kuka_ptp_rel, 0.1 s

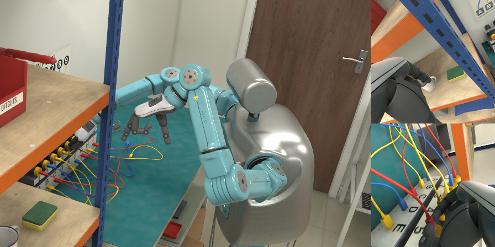R joints 109 37 -113 72 104 -27 -50, 713 -217 911, 50 -20 -84, 36 93 0, 1, tips 20 35 106, 19 57 107, 7 45 63. L joints 130 49 -58 91 85 -116 39, 474 300 1273, 0 0 -100, -100 0 0, 72, tips 15 12 123, 16 -105 124, 6 -44 74. Torso joints 231. Base. Camera 565 1471 1938, -14 -88 -46, -99 9 14

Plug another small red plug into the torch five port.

R: GRIP(0.0)
L: GRIP(72.0)
